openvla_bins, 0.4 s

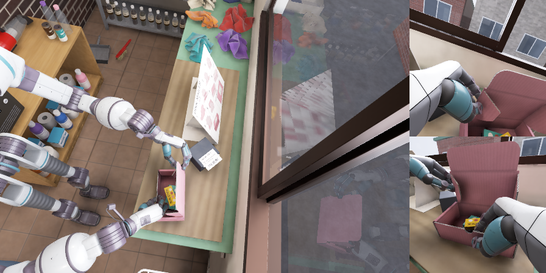R -214 283 1034, 1 -18 98, 99 -10 -3, 0, tips 24 53 151, 30 71 154, 6 70 153. L -109 130 1011, 20 95 23, -97 22 -6, 2, tips 20 -50 150, 30 -74 154, 5 -72 153. Base. Camera 1949, 11 -43 -90

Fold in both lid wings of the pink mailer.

128 128 128 128 128 128 0 128 128 128 128 128 128 128 128 128 123 117 125 128 128 128 47 128 141 130 128 118 128 128 120 128 128 128 128
